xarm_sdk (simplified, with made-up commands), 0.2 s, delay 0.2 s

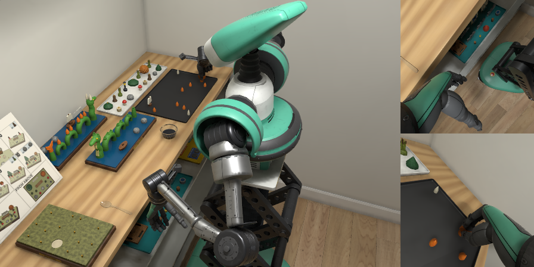R 409 -614 31, 1 -7 -100, 27 -96 7, 0, tips 15 39 124, 25 52 125, 6 54 125, -10 40 61, -21 40 55. L 181 268 -28, -61 10 -78, -74 26 61, 96, tips 15 12 123, 21 -106 124, 4 -106 125, -13 -107 122, -28 -104 102. Base. Camera -190 1032 1035, 27 -74 -62, -94 -35 1
right.set_servo_cartesian([409.2, -614.5, 30.5, 175.8, 0.4, 15.8])
right.set_gripper_position(0)
right.move_thumb(14.8, 39.4, 124.1)
right.move_index(24.5, 52.4, 125.5)
right.move_middle(5.8, 54.0, 125.2)
right.move_ring(-9.6, 40.1, 60.9)
right.move_little(-20.8, 39.8, 55.1)
left.set_servo_cartesian([180.6, 268.0, -27.7, 142.0, -5.1, -105.6])
left.set_gripper_position(850)
left.move_thumb(15.0, 12.0, 123.1)
left.move_index(21.1, -105.7, 124.2)
left.move_middle(4.0, -106.2, 125.3)
left.move_ring(-12.6, -106.9, 121.5)
left.move_little(-28.1, -104.4, 102.2)
base.move(0.0, 0.0, 0.0)

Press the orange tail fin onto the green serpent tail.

right.set_servo_cartesian([409.3, -614.5, 39.4, 175.8, 0.4, 15.8])
right.move_thumb(17.7, 57.9, 116.4)
right.move_index(20.6, 42.4, 120.5)
right.move_middle(5.2, 44.5, 120.4)
right.move_ring(-9.6, 40.6, 57.4)
right.move_little(-20.7, 40.0, 52.0)
left.set_servo_cartesian([180.6, 268.1, -27.7, 142.0, -5.1, -105.6])
base.move(0.0, 0.2, 0.0)
